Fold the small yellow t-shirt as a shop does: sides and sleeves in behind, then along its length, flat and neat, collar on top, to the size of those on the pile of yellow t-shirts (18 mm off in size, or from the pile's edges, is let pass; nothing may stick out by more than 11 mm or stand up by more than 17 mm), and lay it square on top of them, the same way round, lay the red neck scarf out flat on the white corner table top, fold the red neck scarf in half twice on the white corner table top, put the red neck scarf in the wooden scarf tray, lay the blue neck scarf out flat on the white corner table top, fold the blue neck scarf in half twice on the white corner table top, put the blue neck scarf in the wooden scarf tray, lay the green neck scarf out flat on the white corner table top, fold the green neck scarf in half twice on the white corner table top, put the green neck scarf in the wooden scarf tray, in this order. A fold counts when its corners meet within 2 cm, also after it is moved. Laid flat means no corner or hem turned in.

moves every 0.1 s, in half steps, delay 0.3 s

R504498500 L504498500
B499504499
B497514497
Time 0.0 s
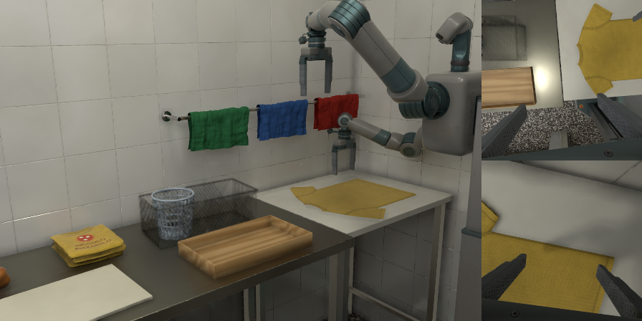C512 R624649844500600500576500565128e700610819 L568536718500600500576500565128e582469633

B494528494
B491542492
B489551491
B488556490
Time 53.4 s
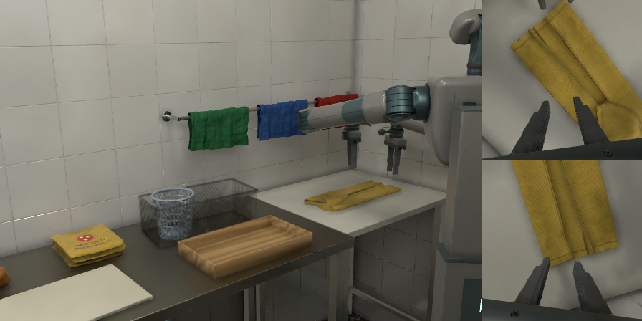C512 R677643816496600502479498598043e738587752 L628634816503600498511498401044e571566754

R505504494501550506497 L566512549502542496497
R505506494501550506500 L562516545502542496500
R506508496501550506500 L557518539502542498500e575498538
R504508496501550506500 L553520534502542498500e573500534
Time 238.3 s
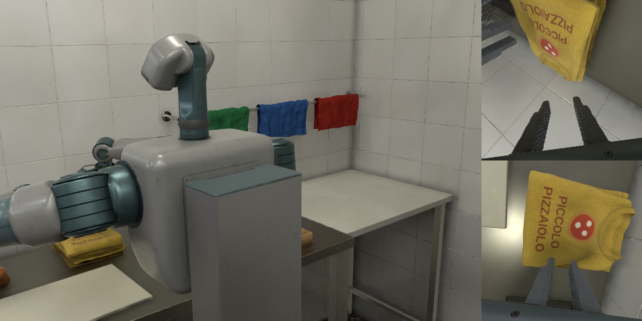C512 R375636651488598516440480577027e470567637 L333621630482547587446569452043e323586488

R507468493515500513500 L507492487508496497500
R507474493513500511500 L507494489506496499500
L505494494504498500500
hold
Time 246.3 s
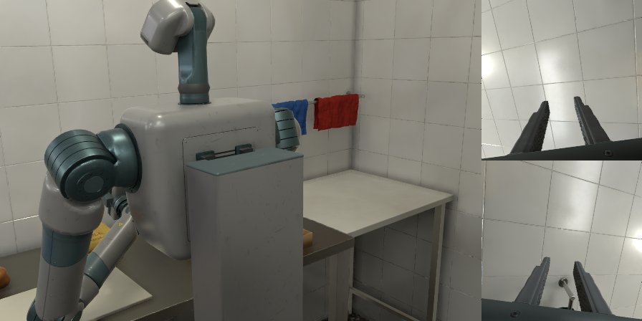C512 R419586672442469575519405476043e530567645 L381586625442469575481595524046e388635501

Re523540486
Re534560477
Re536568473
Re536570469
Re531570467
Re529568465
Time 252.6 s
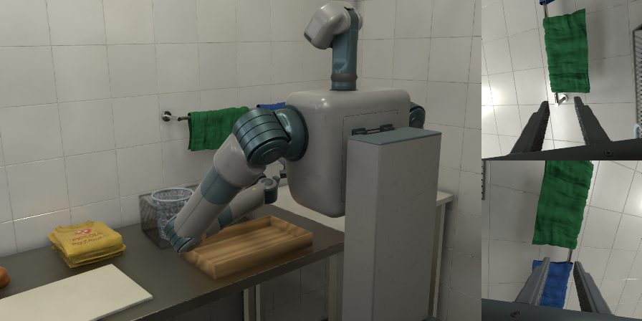C512 R529586732451469581516405474043e639628649 L486586691451470581484595526046e457618578

B500491499
B500495499
B501492499
B503483497
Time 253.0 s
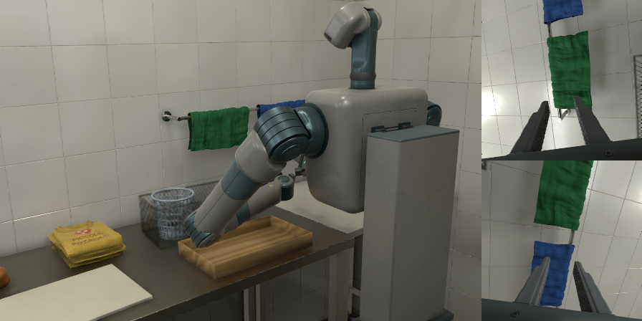C512 R542586738452469582516405474043e651628653 L499586697452469582484595526046e468618586

B505474496
B506465494
B508457493
B509451492
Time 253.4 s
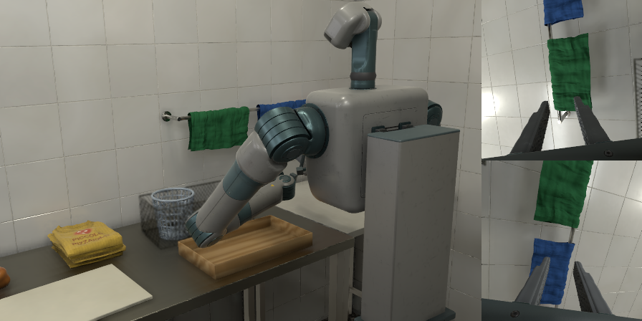C512 R544585740452469582515405473043e655628655 L501586699452469582485595527046e471618589

B510446491
B510441490
B511436489
B511433489
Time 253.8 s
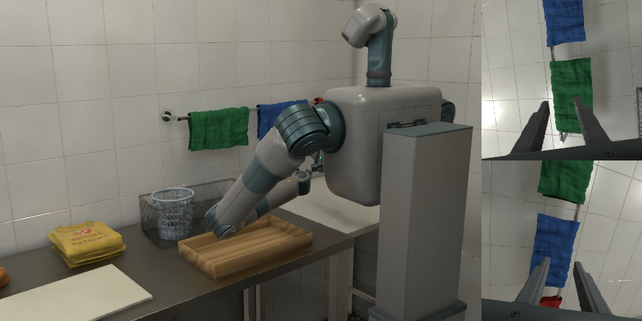C512 R563586753454469583515405473043e670628666 L518586713454469583485595527046e485618603

B512431488
B512430488
B512430488
B512432489
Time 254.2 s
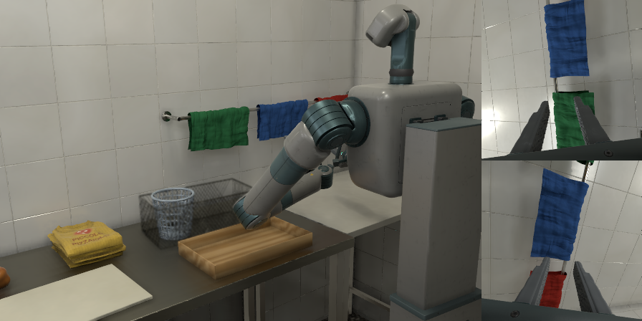C512 R589586771456469585514405473043e694628680 L544586732456469585486595527046e507618623

B512434489
B511438489
B510443490
B509448491
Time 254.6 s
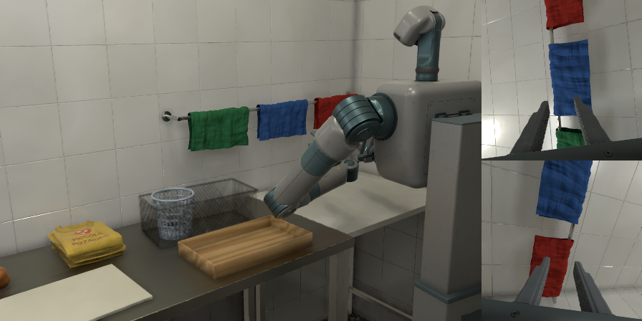C512 R620586791459469586513405472043e721628696 L573586754459470586487595528046e533618645

B508454492
B506462494
B505470495
B504478496
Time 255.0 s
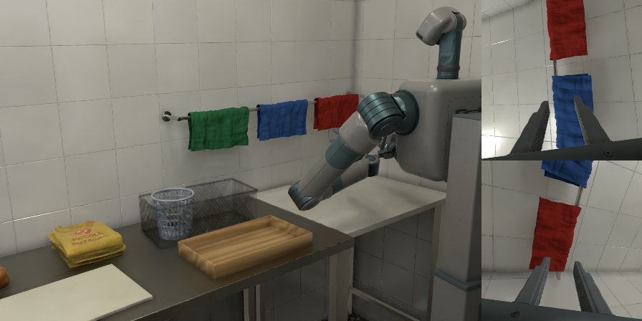C512 R646586806462469587512405472043e744628708 L598586770462470587488595528046e554618663

B503486497
hold
hold
hold
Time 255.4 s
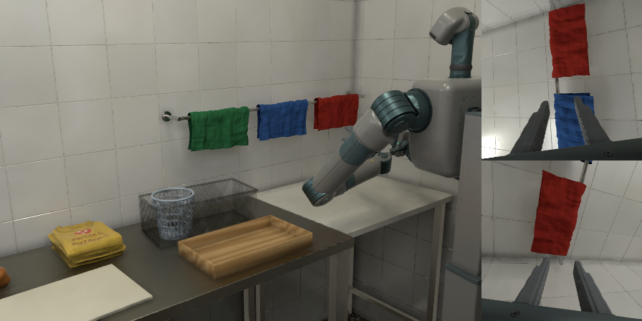C512 R661586814463469588512405472043e757628715 L612586779463469588488595528046e566618673

hold
hold
hold
hold
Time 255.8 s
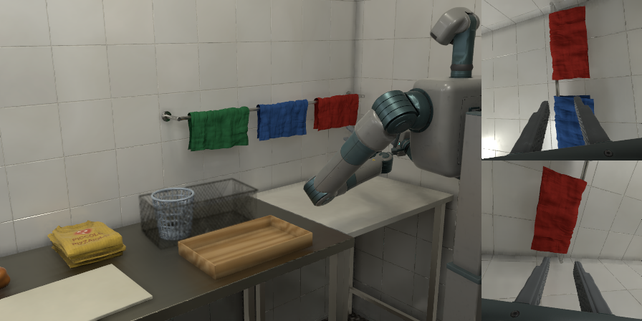C512 R661586814463469588512405472043e758628715 L613586780463469588488595528046e568618674

hold
hold
R493500513502500500503 L493500511
R491502531 L488502529502500500500
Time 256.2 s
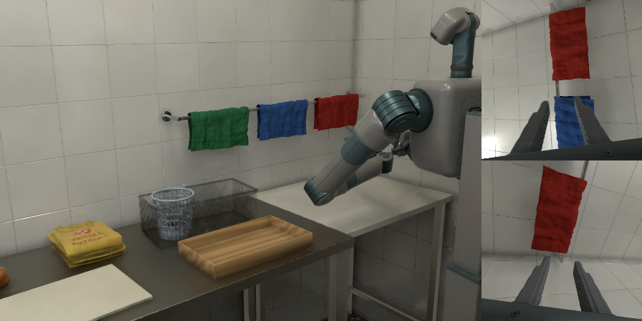C512 R662586815464469588512405472043e759628715 L614586780464470588488595528046e568618674

R484506553502502502500 L484506550504502502500
R480508570504502502500 L479508562504502502500
R475510580504502502500 L474510574504502502500e503476532
R473510591504502502500 L471510581506502501503e505472538
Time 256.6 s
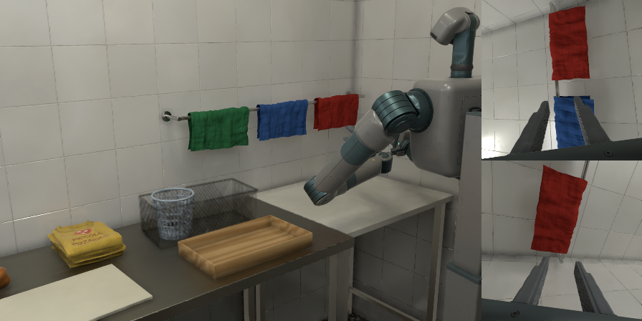C512 R661586816463469588512405471046e757628716 L613586781463469588488595528046e568618674

R472512597504502502500 L469510589506502503500e510468543
R470514603504502502503e424482551 L470512593506502503500e516468545
R469514605504502502500e423474559 L468512597506502503500e522468548
R467514607504502502500e425462566 L466512597506502501504e528466550
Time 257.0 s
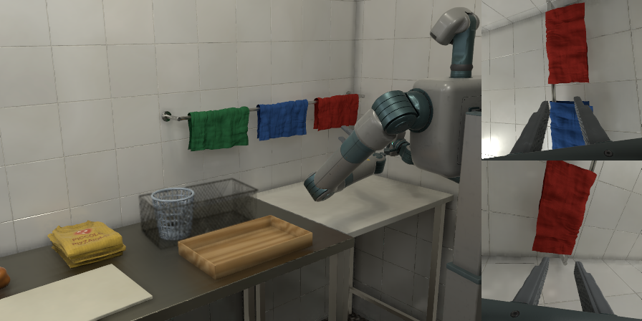C512 R658588829465466587513406469046e748628720 L609588793464466587487594531046e569615679

R469514605504502502500 L468514595504502502500
R468514601504502502500 L469512591504502502500
R474510593504502502500 L471512585504502502500
R475510582504500500500 L474508576504502502500
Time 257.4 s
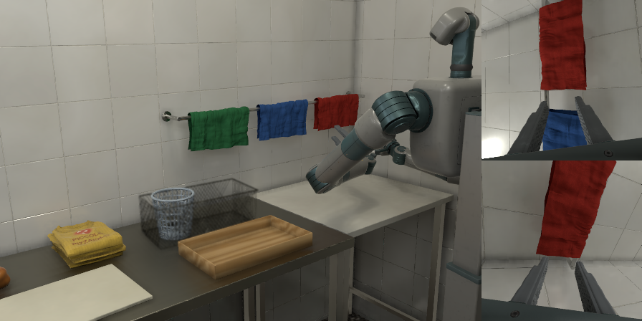C512 R653590847466463587513407466049e737625729 L604590809466462586486592535050e572610686

R480506570504500500500 L477508564504502502500
R483504558 L482504552
R489500537 L489504533
hold
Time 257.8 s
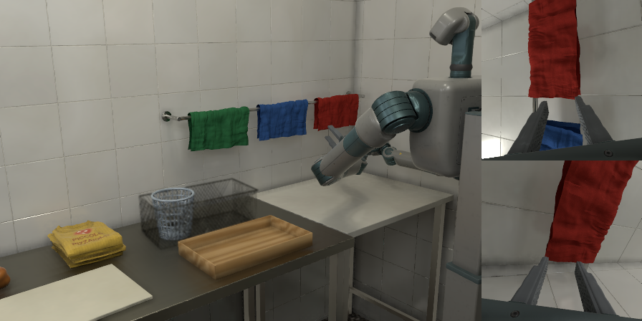C512 R648593863468460586514408463049e727615740 L599592824467459585485591538050e578605694

hold
hold
hold
hold
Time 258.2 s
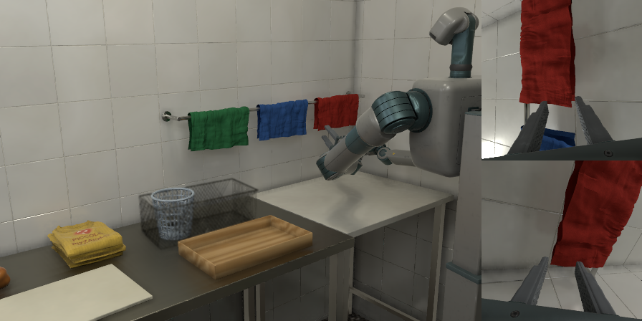C512 R646594871468459585514409462049e721609746 L597593831468457585485590540050e583602699

R496496504 L494494504
R493494513 L491492515
R490490523 L486488527
R487488531 L483488536
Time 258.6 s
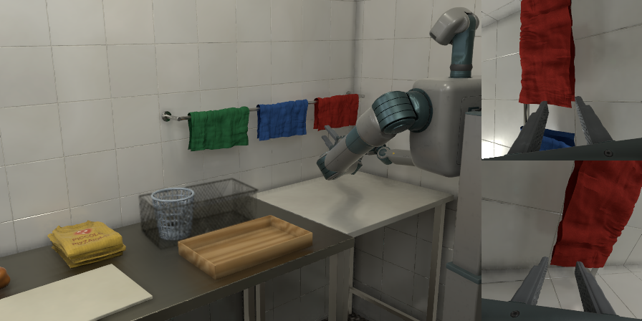C512 R646594871468460585514409462049e721608746 L597593831468458585485591539050e583602699

R485486535 L481486540
R485486537 L483486540
R485488531 L483488536
R488488525500502500493 L486486529500500500493
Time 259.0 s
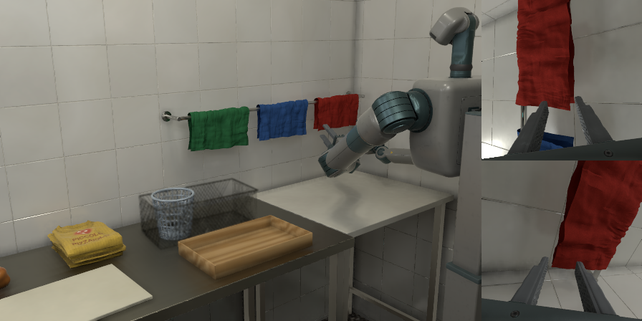C512 R645593874468459585514409462049e717605749 L596593834468458585485591540050e586599701

R493486513 L491488515
R496486502500500500487 L496486502500500500493
R501486494 L498486494
R503484490500500500492 L499486490500500500492
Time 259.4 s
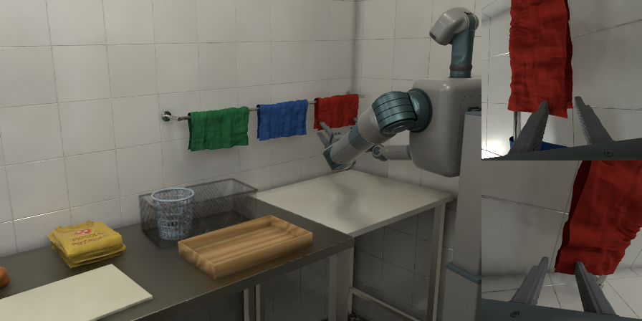C512 R643592881468459585514409462048e710598753 L593591842468457585485590540042e591594706

R503486490 L501486490
R501486490500500500492 L501486490500500500493
R501486490 L499486490
R499484488500500500492 L501486490500500500490
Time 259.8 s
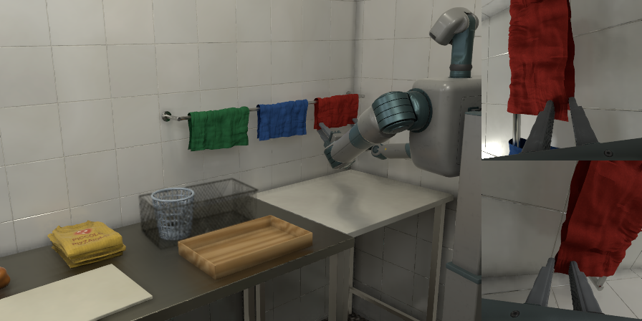C512 R643590882468459585514409462027e709597754 L592589843468457585485591540027e591593707

R501484488 L501486490500500500490
R501484488500500500493 L501486490500500500494
R501486490500500500493 L499486490500500500494
R501486492500500500494 L499488492502500500494
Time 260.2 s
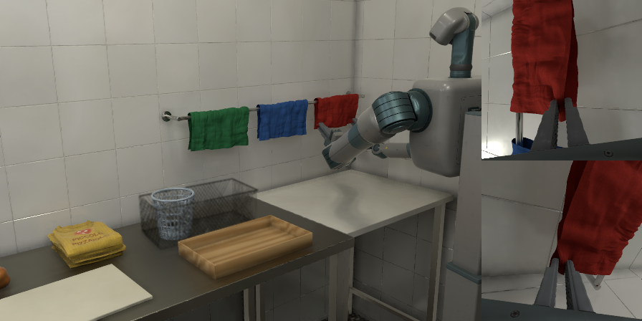C512 R643589881468459586514409462013e711598753 L593588842468458585485591539013e589593706

R501490492500500500494 L499490492502500500494
R499494494500500500494 L499492494502500500495
R499496494
hold
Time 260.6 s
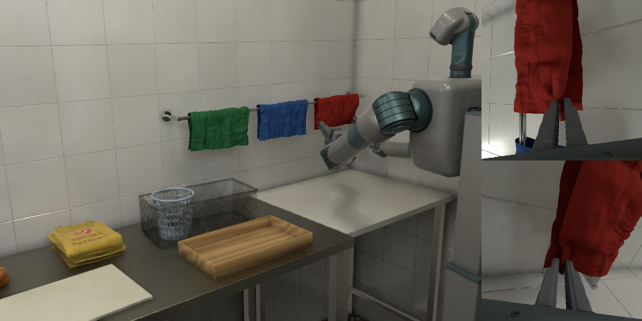C512 R643587880468460586514409462011e713599753 L593586841468458585485591539011e588594705

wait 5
R499496492 L499496494
hold
hold
hold
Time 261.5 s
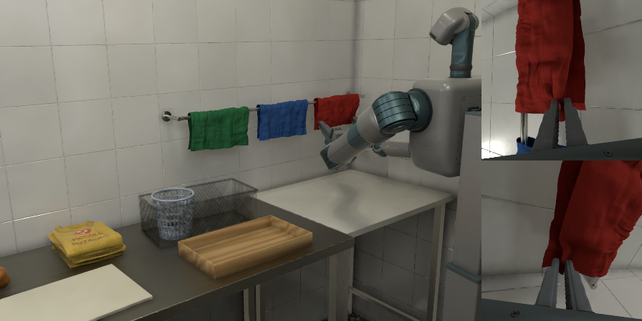C512 R643587880468460586514409462011e713599753 L593585841468457584485590540011e588594705

hold
R505494488 L503494488
R510490481 L508492481
R518488472 L514490473
R521484464 L519490468e485508489
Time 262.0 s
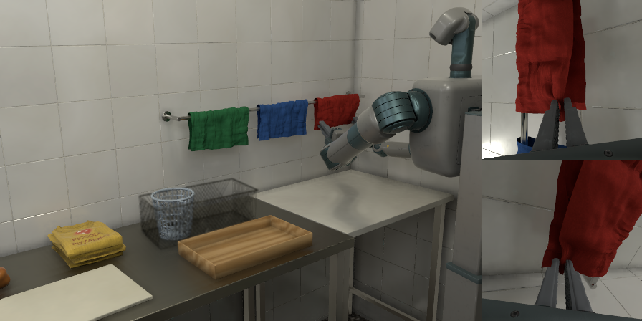C512 R643587880468460586514409462011e714600752 L593585841468457584485590540011e587594705

R525484460 L523490464
R527482458 L525490462
R527482458502500500500 L525488462
R525484460 L523488464
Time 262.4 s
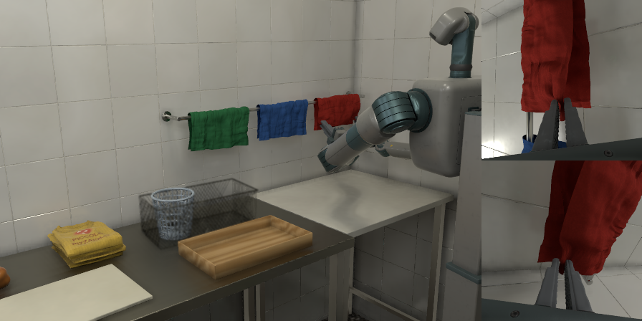C512 R646586877468460586514408462011e718603750 L595584838468457584485590540011e585596703

R523486464 L517488468
R518488470 L516490473
R510490479
hold
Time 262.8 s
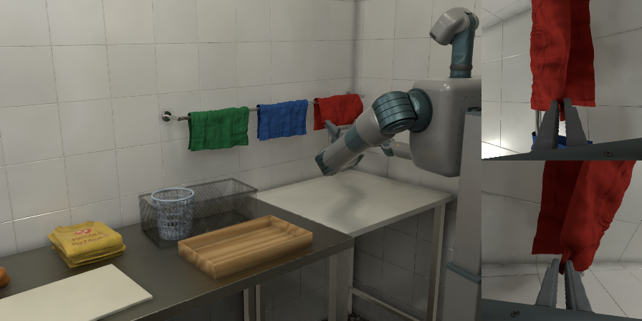C512 R651583870468460586514408462011e725609746 L600583832468457585485590540011e582598701

hold
hold
hold
R499496494
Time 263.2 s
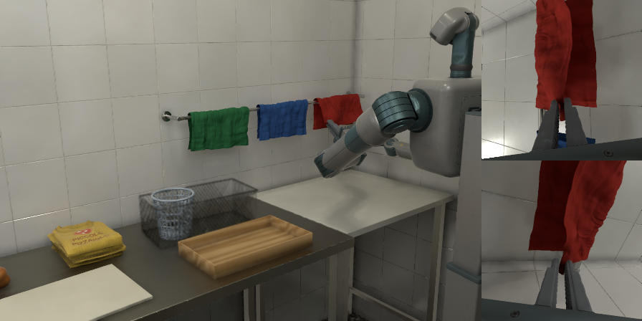C512 R652582868468459586514409462011e728612744 L601582830468457584485590540011e581600699

hold
R499496494 L499496494
R503492488498502500500e493510491 L503492488498500498500
R508486477e494522480 L508488477496502498500
R513480465496504498500e497532468 L513482467494502499500
R516476456496504498500 L516478456494502499500
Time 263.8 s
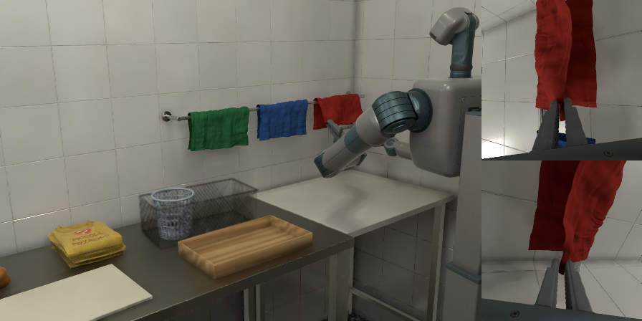C512 R652582867468459586514409462011e729612744 L601582830468457584485590540011e581600699

R520472450494506499500 L522472450494502497500
R524470446492506499500 L524470446492502497500
R527466442492508499500 L525468442492502497500e472508482
R529462437492508497500 L527466438492502497500
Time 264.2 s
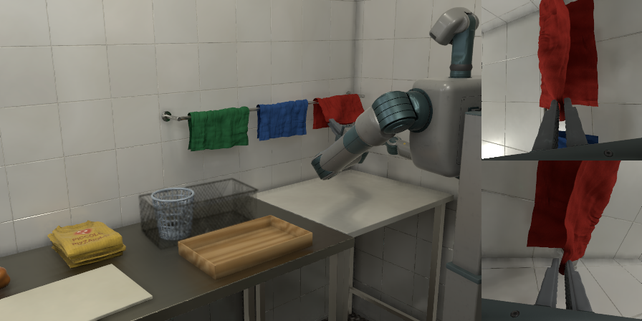C512 R654581864469462587513408464011e729616739 L603580826468460586486592537011e578601697

R529464433490508497500 L529466433492502497500
R528462431490508497500 L532464431490504497500
R528464429490508497500 L532462429490502497500
R530464427490508497500 L532462429490502497500e487502489
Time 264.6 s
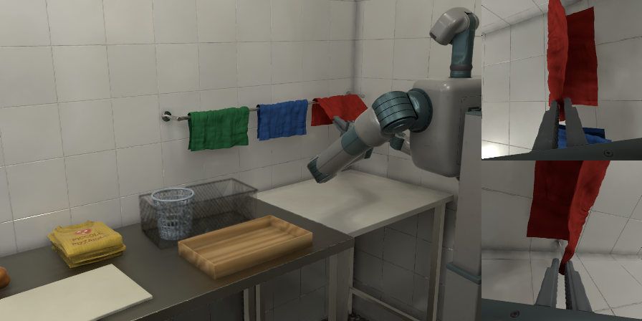C512 R659576855472466590511406468011e734620734 L607576817468465588488594533011e573603693

R530462427490508497500 L532462429490502497500e490498495
R530462429490508497500 L530462431490502497500
R530464431490508497500e533486505 L530464431490504495500
R529464433490508497500 L529464433490502495500
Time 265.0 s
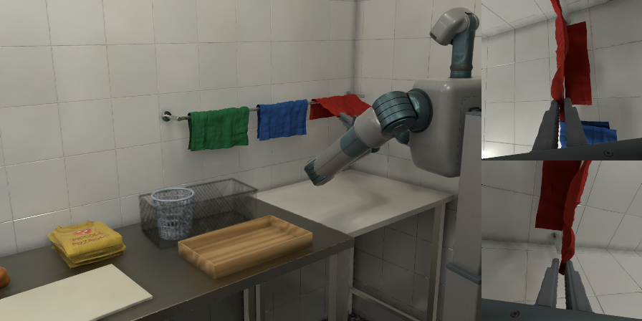C512 R664570844476472593508404473011e743619734 L613570807469471591491596527011e570604690

R529466435490508497500 L527466436490502497500
R527468440490508497500 L527468440490502497500
R525470444492508497500 L524470446492502497500
R520472450492506499500 L522474450494502497500
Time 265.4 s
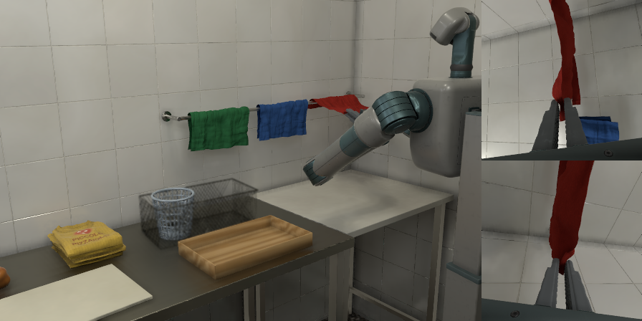C512 R669565834480478595505402479011e750617734 L618565796470478593493597521011e569604690

R518476456494506499500 L518476456494502497500e509494509
R515480463 L515480463e507492509
R510486473498504498500 L510486475
L505492486498500500500
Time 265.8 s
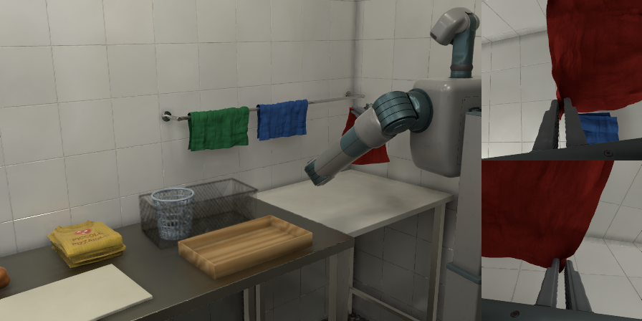C512 R673560825483483597503401484011e752616734 L622560787471483594495599516010e571604691

hold
R498496496500500500500
L498498496
hold
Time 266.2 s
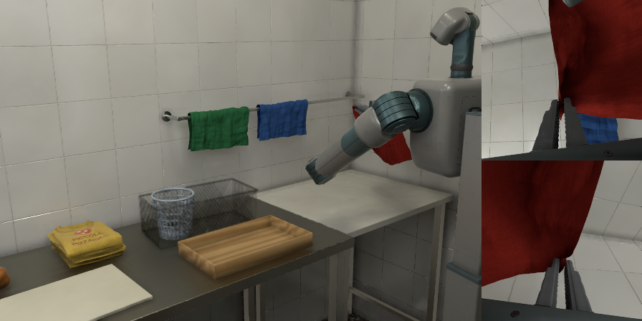C512 R675558820485486598502401486011e752616735 L624558783472486595496599514010e572604692

hold
hold
R498496498
hold
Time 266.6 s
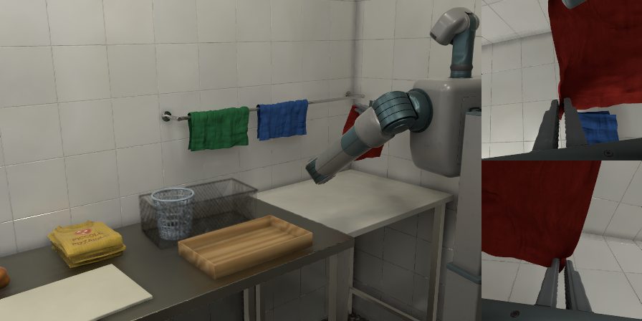C512 R675558820485486598502401486011e752616735 L624558783472486595496599513010e572603692

hold
hold
hold
hold
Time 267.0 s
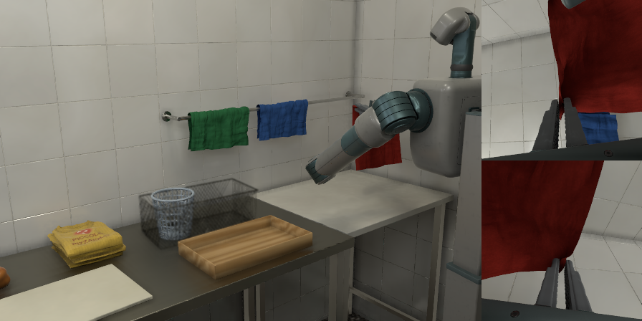C512 R675558820485486598502401486011e752616735 L624558783472486595496599513010e572603692

hold
B500501501
B498509510
L498498496 B493524525
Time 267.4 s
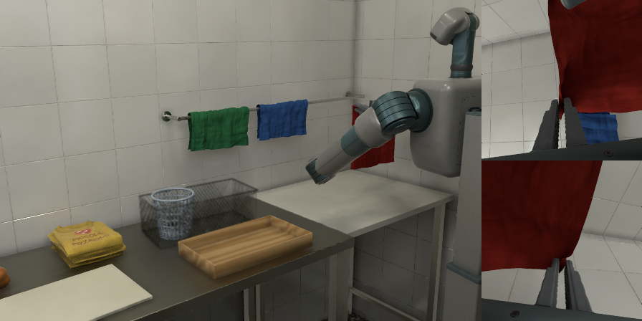C512 R675558820485486598502401486011e751616735 L624558783472486595496599513010e572603692

B489538539
B487546546
B488543544
B491533533
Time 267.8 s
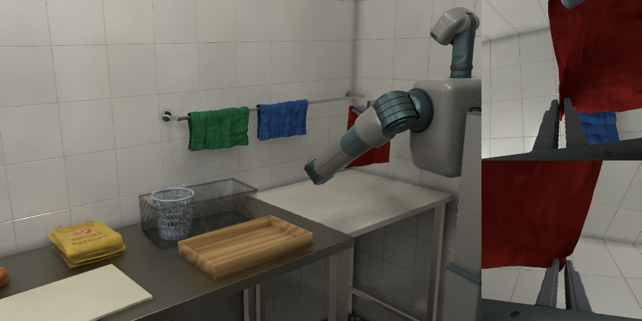C512 R667559819482486597503401486011e744616735 L618558780468486594495599513010e566604686

B496515516
L527500516
hold
hold
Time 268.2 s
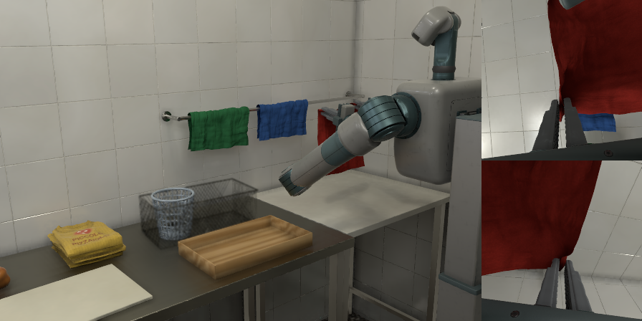C512 R625557801471485595503401486011e716616730 L580558756458486589495599513010e545603660

hold
hold
hold
hold
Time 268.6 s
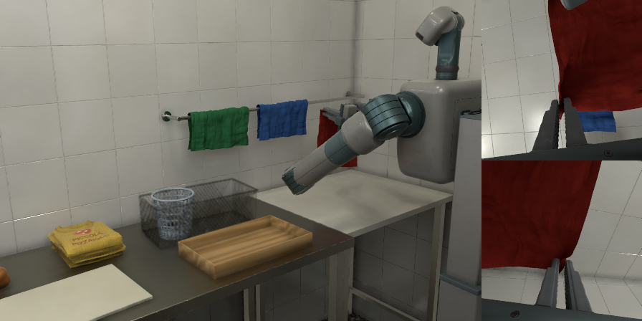C512 R629559805470486594504401487011e717616730 L585558760457486589493599512010e546603660

hold
hold
hold
hold
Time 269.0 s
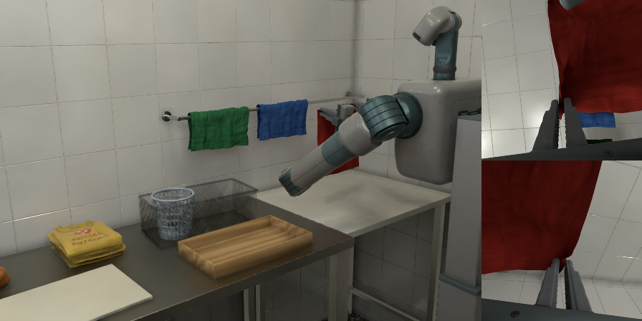C512 R625557802470486594504401486011e715616730 L581558757457486589494599513010e545604659

R496496494500500500500
hold
hold
R502498498
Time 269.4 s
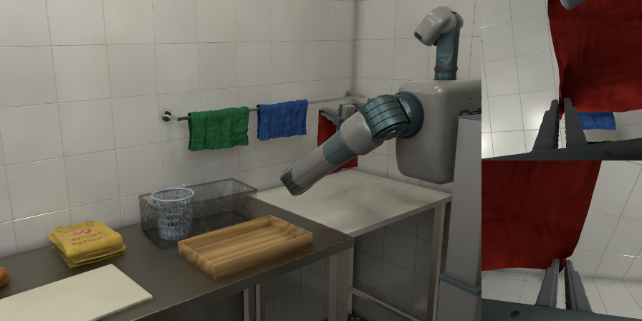C512 R627558803470486594504401486011e716616730 L583558758457486589494599513010e545604660

hold
hold
hold
hold
